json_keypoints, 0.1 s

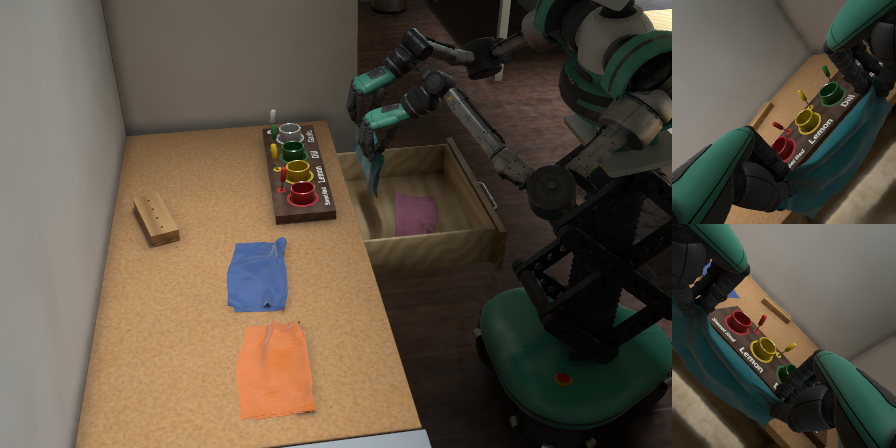R 581 -154 923, 23 0 -97, 94 25 22, 0, tips 16 37 126, 22 52 126, 3 51 126, -13 47 122, -27 49 109. L 582 13 925, 21 1 -98, -95 24 -20, 0, tips 15 -38 125, 18 -51 125, 3 -49 125, -12 -47 121, -27 -49 110. Base. Camera 853 1519 1763, -10 -82 -56, -99 13 -1
{"right": {"points": [553.9, -154.0, 1039.6, 571.7, -156.2, 920.5, 590.5, -151.2, 924.9], "thumb": [16.2, 37.5, 125.7], "index": [22.4, 52.1, 126.2], "middle": [3.5, 51.5, 126.3], "ring": [-12.7, 47.0, 121.5], "little": [-27.2, 48.6, 109.3]}, "left": {"points": [557.4, 12.1, 1042.8, 572.8, 15.6, 923.5, 591.8, 10.7, 927.4], "thumb": [15.4, -37.7, 124.7], "index": [18.3, -50.9, 125.5], "middle": [3.0, -48.9, 125.3], "ring": [-12.2, -47.0, 121.3], "little": [-27.2, -48.8, 109.6]}, "base": [0.0, 0.0, 0.000]}

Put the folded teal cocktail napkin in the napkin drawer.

{"right": {"points": [554.6, -169.0, 1017.5, 575.4, -171.2, 898.9, 594.1, -166.2, 903.8], "thumb": [17.6, 63.1, 115.7], "index": [19.2, 36.9, 120.4], "middle": [4.5, 42.7, 122.0], "ring": [-12.7, 46.9, 121.6], "little": [-27.3, 48.5, 109.3]}, "left": {"points": [558.0, -3.0, 1020.8, 576.5, 0.5, 901.9, 595.4, -4.3, 906.4], "thumb": [17.4, -59.1, 116.4], "index": [19.2, -36.4, 119.2], "middle": [4.1, -43.5, 122.4], "little": [-27.0, -49.6, 109.5]}, "base": [0.0, -0.1, 0.000]}
